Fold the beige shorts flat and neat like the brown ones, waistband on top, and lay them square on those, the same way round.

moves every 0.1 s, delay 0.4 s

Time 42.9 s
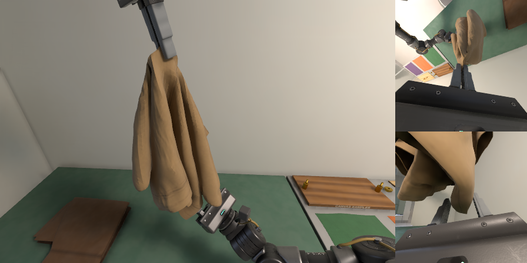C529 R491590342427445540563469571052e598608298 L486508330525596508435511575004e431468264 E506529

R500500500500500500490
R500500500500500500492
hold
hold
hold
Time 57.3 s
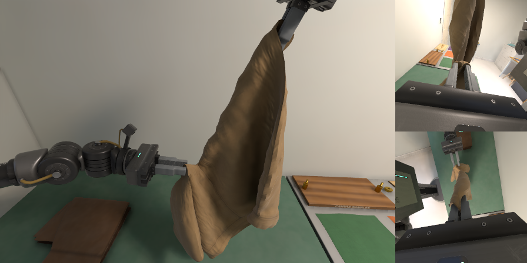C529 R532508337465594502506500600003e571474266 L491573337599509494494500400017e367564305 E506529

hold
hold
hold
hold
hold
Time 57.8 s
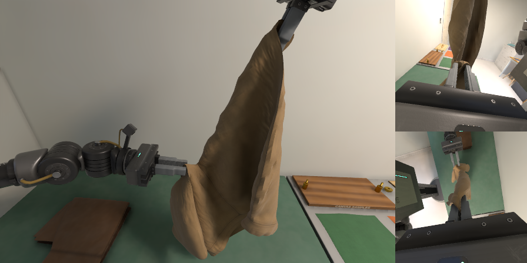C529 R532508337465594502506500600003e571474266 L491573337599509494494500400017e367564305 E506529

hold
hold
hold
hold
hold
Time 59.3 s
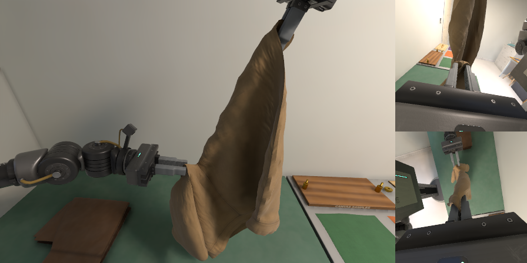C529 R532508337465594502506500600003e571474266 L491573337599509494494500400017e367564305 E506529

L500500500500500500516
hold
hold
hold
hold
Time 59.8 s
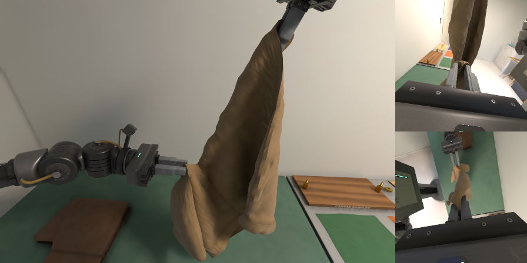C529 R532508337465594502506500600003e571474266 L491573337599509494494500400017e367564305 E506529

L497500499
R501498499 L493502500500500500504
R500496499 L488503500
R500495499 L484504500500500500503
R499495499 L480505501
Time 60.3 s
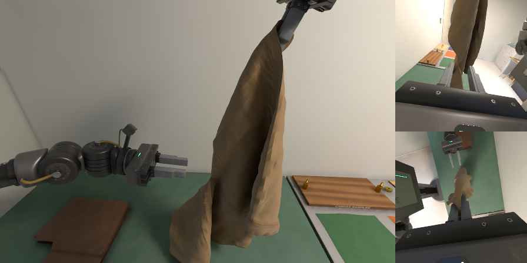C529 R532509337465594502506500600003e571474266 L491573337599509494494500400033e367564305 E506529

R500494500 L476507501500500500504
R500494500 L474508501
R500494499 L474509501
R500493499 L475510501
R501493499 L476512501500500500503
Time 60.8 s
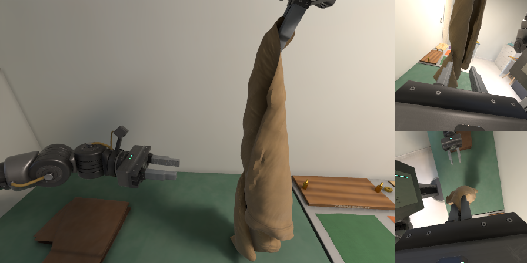C529 R532507337465594502506500600003e570474266 L484576337599509494494500400044e362565299 E506529

R501494499 L477513501
R500494499 L477515501
R500494500 L478516501
R501494500 L478516501
R501494500 L481514501
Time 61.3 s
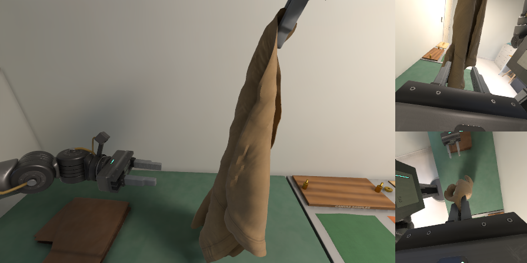C529 R532504337465594502506500600003e568474266 L470581338599509494494500400047e356566291 E506529

R500495499 L484511501500500500503
R500496499 L488508500
L491506500
L495503500
hold
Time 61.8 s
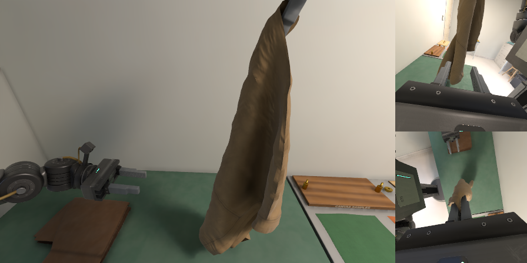C529 R532501337465594502506500600003e567474266 L460588338599508494494500400047e353568286 E506529

hold
L501500500
hold
hold
hold
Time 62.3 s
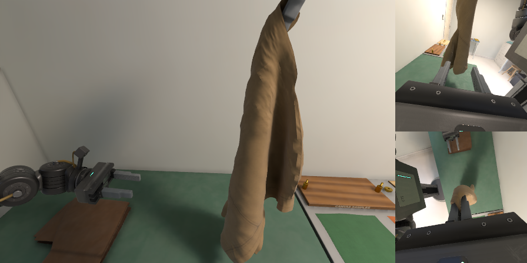C529 R532501337465594502506500600003e566474266 L456591339599508494494500400050e352568285 E506529

hold
hold
hold
hold
hold
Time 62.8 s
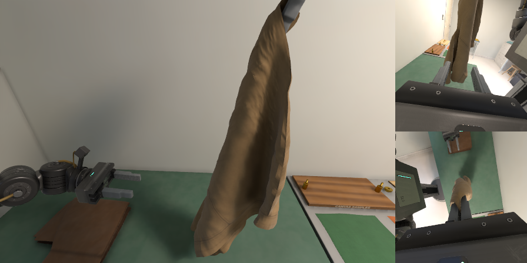C529 R532501337465594502506500600003e566474266 L456591339599508494494500400050e352568285 E506529

hold
hold
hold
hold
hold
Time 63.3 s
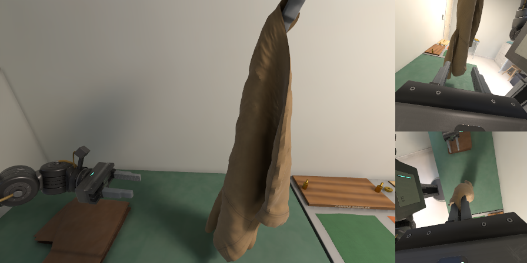C529 R532501337465594502506500600003e566474266 L456591339599508494494500400050e352568285 E506529

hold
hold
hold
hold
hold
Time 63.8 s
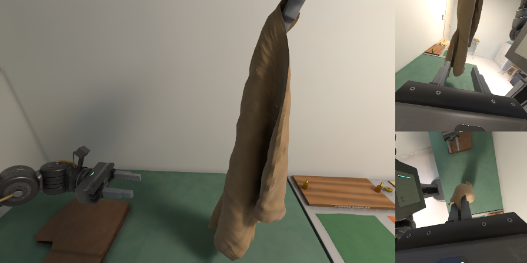C529 R532501337465594502506500600003e566474266 L456591339599508494494500400050e352568285 E506529

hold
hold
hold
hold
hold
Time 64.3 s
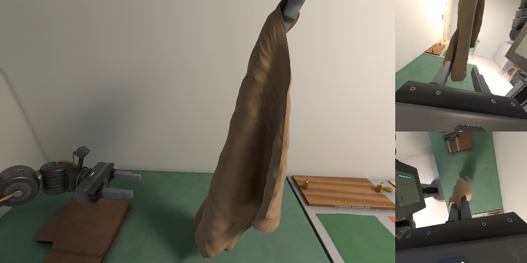C529 R532501337465594502506500600003e566474266 L456591339599508494494500400050e352568285 E506529

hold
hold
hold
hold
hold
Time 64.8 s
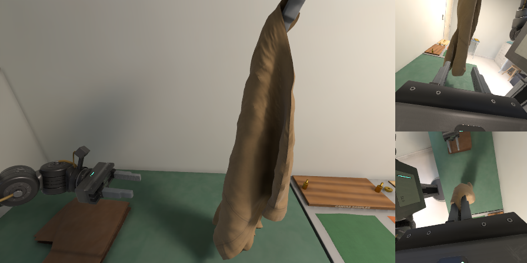C529 R532501337465594502506500600003e566474266 L456591339599508494494500400050e352568285 E506529

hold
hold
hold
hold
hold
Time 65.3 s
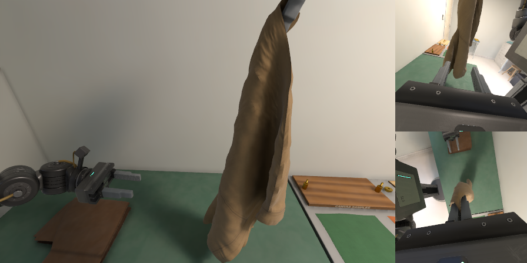C529 R532501337465594502506500600003e566474266 L456591339599508494494500400050e352568285 E506529

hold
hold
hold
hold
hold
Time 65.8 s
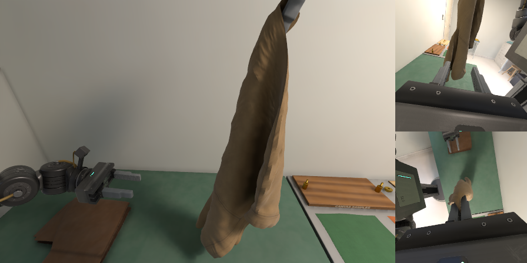C529 R532501337465594502506500600003e566474266 L456591339599508494494500400050e352568285 E506529

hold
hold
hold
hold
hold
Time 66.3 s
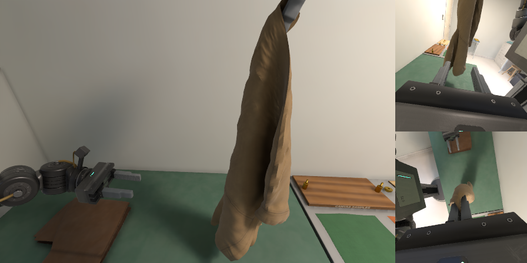C529 R532501337465594502506500600003e566474266 L456591339599508494494500400050e352568285 E506529

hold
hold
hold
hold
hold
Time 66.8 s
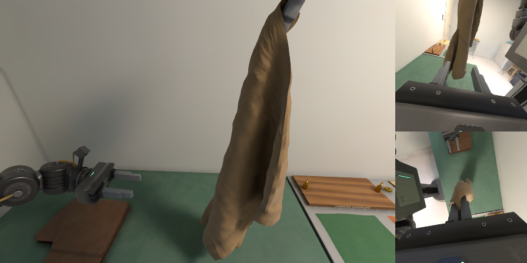C529 R532501337465594502506500600003e566474266 L456591339599508494494500400050e352568285 E506529

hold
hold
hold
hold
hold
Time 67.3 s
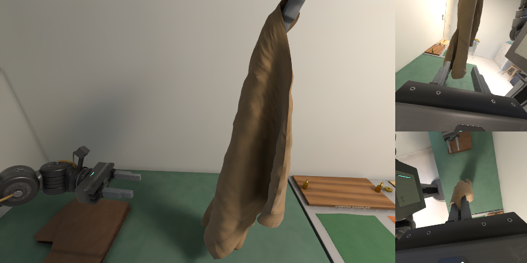C529 R532501337465594502506500600003e566474266 L456591339599508494494500400050e352568285 E506529

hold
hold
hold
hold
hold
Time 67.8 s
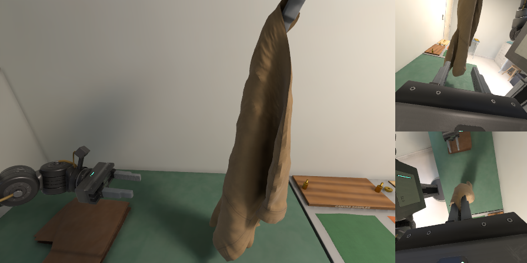C529 R532501337465594502506500600003e566474266 L456591339599508494494500400050e352568285 E506529

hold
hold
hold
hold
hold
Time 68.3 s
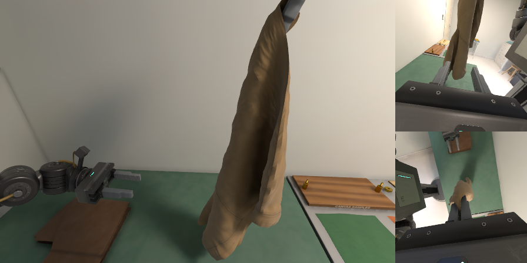C529 R532501337465594502506500600003e566474266 L456591339599508494494500400050e352568285 E506529

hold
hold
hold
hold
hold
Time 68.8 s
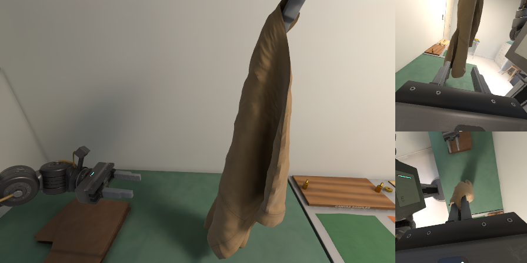C529 R532501337465594502506500600003e566474266 L456591339599508494494500400050e352568285 E506529

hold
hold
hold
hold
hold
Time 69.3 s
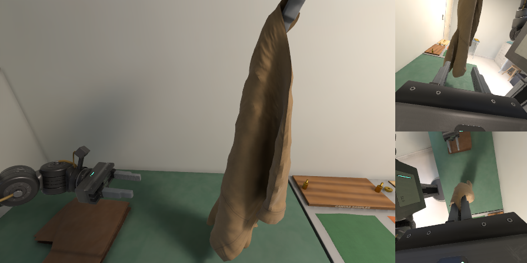C529 R532501337465594502506500600003e566474266 L456591339599508494494500400050e352568285 E506529

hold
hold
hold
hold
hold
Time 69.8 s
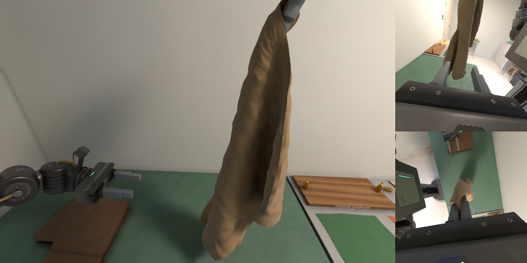C529 R532501337465594502506500600003e566474266 L456591339599508494494500400050e352568285 E506529

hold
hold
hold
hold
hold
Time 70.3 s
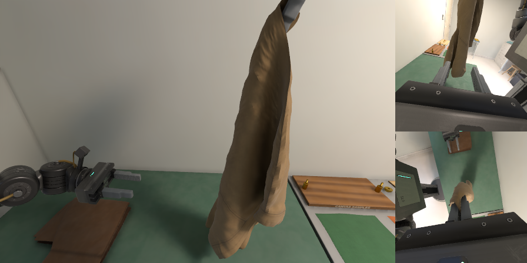C529 R532501337465594502506500600003e566474266 L456591339599508494494500400050e352568285 E506529

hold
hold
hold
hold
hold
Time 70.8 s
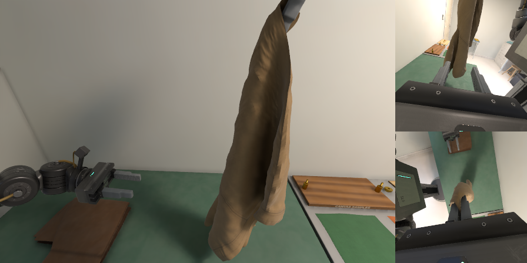C529 R532501337465594502506500600003e566474266 L456591339599508494494500400050e352568285 E506529

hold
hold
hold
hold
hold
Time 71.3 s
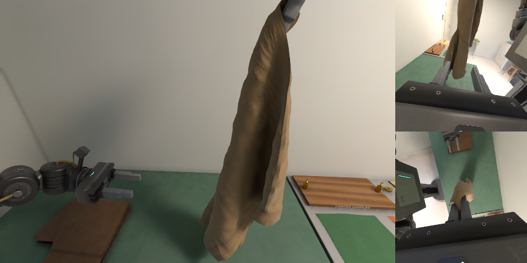C529 R532501337465594502506500600003e566474266 L456591339599508494494500400050e352568285 E506529

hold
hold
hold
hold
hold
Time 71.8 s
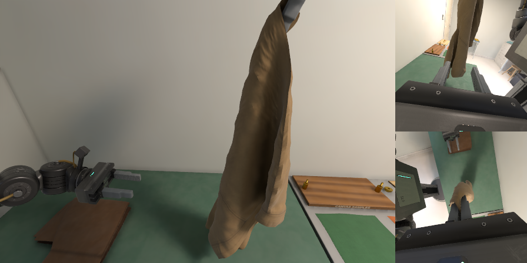C529 R532501337465594502506500600003e566474266 L456591339599508494494500400050e352568285 E506529

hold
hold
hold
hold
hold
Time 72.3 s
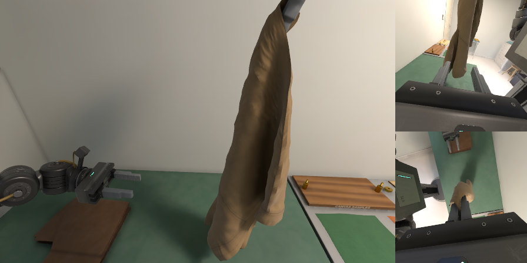C529 R532501337465594502506500600003e566474266 L456591339599508494494500400050e352568285 E506529

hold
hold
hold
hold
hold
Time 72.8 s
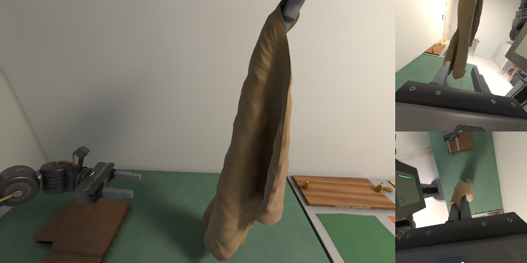C529 R532501337465594502506500600003e566474266 L456591339599508494494500400050e352568285 E506529

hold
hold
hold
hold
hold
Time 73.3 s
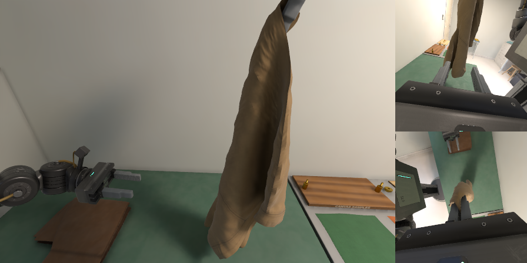C529 R532501337465594502506500600003e566474266 L456591339599508494494500400050e352568285 E506529

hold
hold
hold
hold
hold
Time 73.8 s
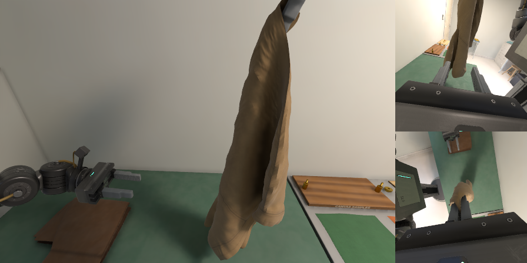C529 R532501337465594502506500600003e566474266 L456591339599508494494500400050e352568285 E506529

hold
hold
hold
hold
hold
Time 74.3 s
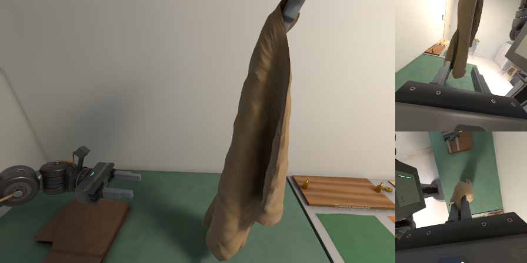C529 R532501337465594502506500600003e566474266 L456591339599508494494500400050e352568285 E506529

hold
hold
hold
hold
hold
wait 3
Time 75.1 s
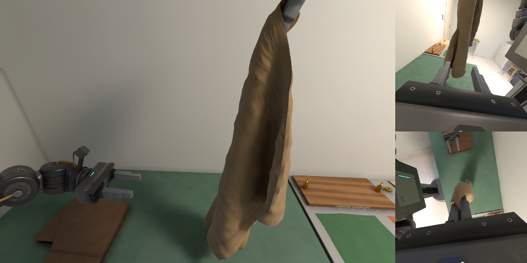C529 R532501337465594502506500600003e566474266 L456591339599508494494500400050e352568285 E506529

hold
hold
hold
R500499499500501500500
R500499499500502500500 L501501499
R500499499500504500500 L502502499
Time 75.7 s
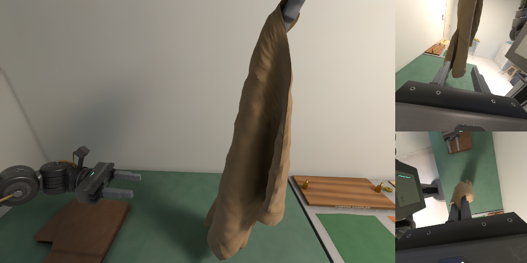C529 R532501337465594502506500600003e566474266 L456591339599508494494500400050e352568285 E506529

R499499499500506500500 L502502499
R499499500500508500500 L503502499
R499500500500510500500 L503503499500500500503e501499502
R499500499500512500500 L504505498e501500502
R499500499500513500500 L504505498e501500502
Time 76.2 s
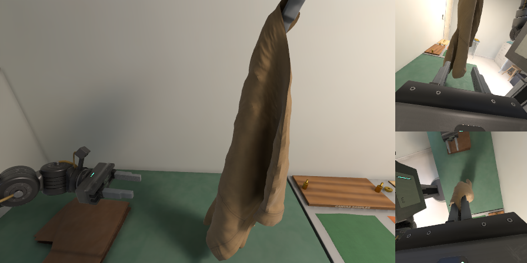C529 R532501337466594504510500600003e566473265 L457591339599508494494500400050e352569285 E506529

R498499499500514500500 L505505498
R498500499500514500500 L505504499500500499500
R498500499500514500500 L504505498
R498500499500514500500 L504505498
R498500499500514500500 L505505498
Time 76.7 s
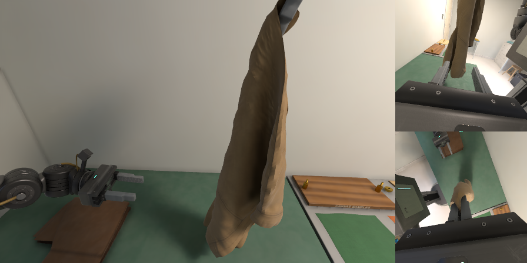C529 R531501337467594510529500596003e565472263 L459593338599508494494500400053e353568286 E506529

R498500499500513500500 L505505499500500500503
R499500499500513500500 L504505499
R499500499500514500500 L504505499
R498500499500514500500 L504505498
R498500499500514500500 L505505498500500499500
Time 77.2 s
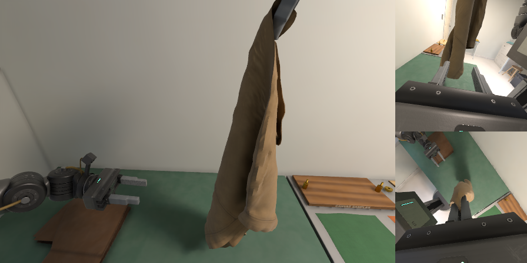C529 R530501337471594518552500585003e564471260 L461596337600508494494500400053e354570288 E506529

R498500499500514500500 L505505498
R498500499500514500500 L505505499
R498500500501514500500 L504505498500500500503
R498500499501513500500 L504505498
R499500499500513500500e495499497 L504505498
